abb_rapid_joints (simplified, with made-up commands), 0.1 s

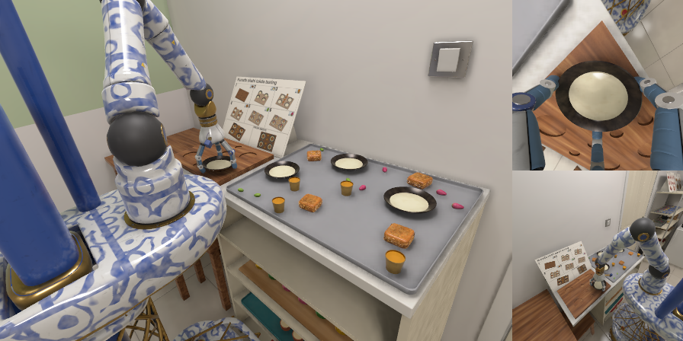R joints -63 31 -28 125 28 27 -98, 362 229 42, 5 0 -100, -35 94 -2, 109, tips 0 -67 147, 53 30 147, -52 29 147. Torso joints 586. Base. Camera -90 -569 460, 54 70 -46, 75 -65 -11
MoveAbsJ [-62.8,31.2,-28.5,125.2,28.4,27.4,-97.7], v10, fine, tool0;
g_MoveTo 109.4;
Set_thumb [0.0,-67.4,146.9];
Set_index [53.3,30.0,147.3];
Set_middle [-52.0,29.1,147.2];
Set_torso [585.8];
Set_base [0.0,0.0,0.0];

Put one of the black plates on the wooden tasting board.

MoveAbsJ [-63.1,31.9,-28.4,125.2,28.4,26.4,-97.3], v40, fine, tool0;
g_MoveTo 94.8;
Set_thumb [-1.0,-57.3,147.9];
Set_index [47.6,25.5,148.1];
Set_middle [-42.5,20.7,147.8];
Set_base [0.1,0.0,0.0];
